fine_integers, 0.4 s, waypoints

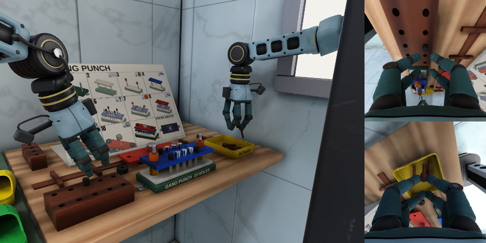R 386 -364 90, 0 0 -100, -95 31 0, 7, tips 19 -15 130, 19 9 130, -19 5 130, -19 -5 130. L 359 97 81, 3 -35 -94, 100 9 0, 17, tips 18 17 131, 19 -16 131, -19 -17 131, -19 16 131. Base. Camera -121 232 295, 77 -58 -25, -59 -80 3
38636,-36389,8964,18512,-25370,-33,734,1864,-1488,13029,1857,867,13028,-1857,550,12982,-1857,-504,13002,35882,9661,8136,19230,21089,-3495,1688,1842,1674,13093,1857,-1634,13093,-1857,-1675,13118,-1857,1641,13101,0,0,0

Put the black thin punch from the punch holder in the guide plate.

38574,-36366,6920,18517,-25369,-23,0,1864,-637,12729,1857,-574,12332,-1857,-591,12385,-1857,694,12403,35837,9674,7116,19229,21089,-3499,1671,1837,1686,13093,1857,-1634,13177,-1857,-1666,13124,-1857,1673,13156,4,2,1
